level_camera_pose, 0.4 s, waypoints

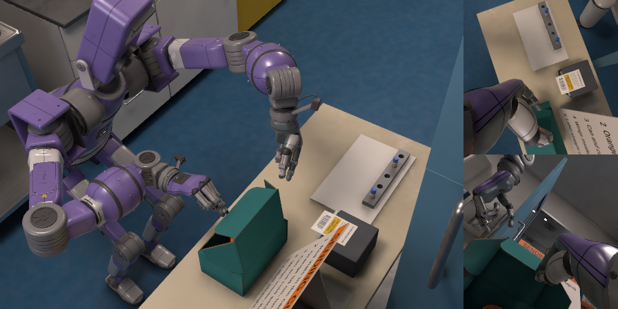R -84 1091 836, 66 56 -51, 44 -83 -34, 0, tips 13 42 125, 17 52 126, 6 43 71, -10 40 63. L 71 1047 904, -22 61 -76, -29 -79 -54, 30, tips 15 -16 125, 15 -78 125, 6 -44 75, -10 -40 66. Base. Camera 1275, -4 73 68, 100 6 0
R479773459566556449544417466000t500500500i500500500m500500500r500500500 L518762476478561424471421446030t500500500i500500500m500500500r500500500 B500500500

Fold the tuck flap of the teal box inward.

R479773459564558450545419464000t503505498i501495498m500500498r500500498
